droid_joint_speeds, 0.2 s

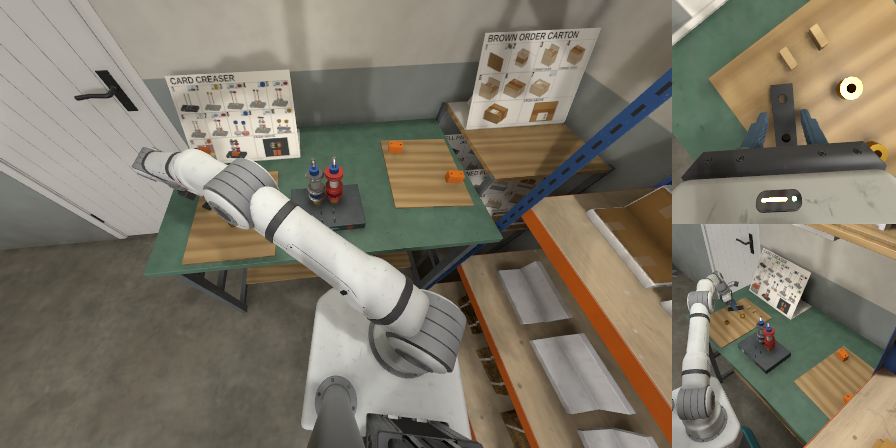R joints -64 63 49 -22 67 -89, 451 632 30, 32 -12 -94, -32 -95 1, 47. Torso joints 449. Base. Camera -8 157 646, 53 5 -85, 9 -100 0

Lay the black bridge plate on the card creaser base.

[0.00, 0.01, 0.01, 0.00, -0.02, 0.01, 0.94, 0.000, 0.000, 0.000, 0.00]
